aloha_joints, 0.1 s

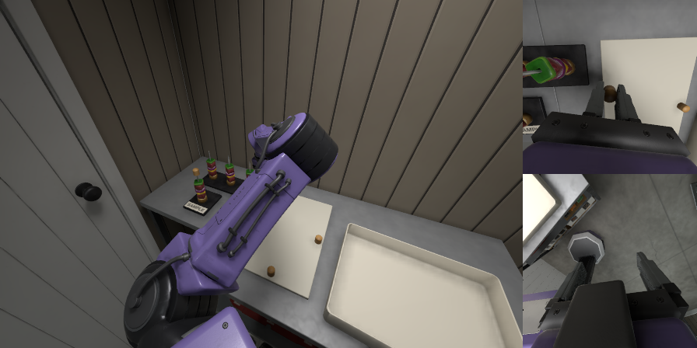R joints 170 75 46 105 42 164 135, 374 -404 356, 0 0 -100, 0 -100 0, 94. L joints 126 -1 -57 92 80 -67 139, 482 559 128, 20 6 -98, 29 -96 0, 23. Torso joints 748. Base. Head 55 36. Camera 100 70 620, 46 66 -59, 82 -58 0
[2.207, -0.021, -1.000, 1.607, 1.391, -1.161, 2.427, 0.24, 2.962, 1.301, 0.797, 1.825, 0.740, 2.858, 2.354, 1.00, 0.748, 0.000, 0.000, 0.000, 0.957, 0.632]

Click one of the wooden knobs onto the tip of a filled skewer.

[2.298, 0.121, -1.081, 1.405, 1.308, -1.376, 2.377, 0.14, 2.961, 1.300, 0.799, 1.826, 0.741, 2.858, 2.356, 1.00, 0.748, 0.000, 0.000, 0.000, 0.955, 0.631]
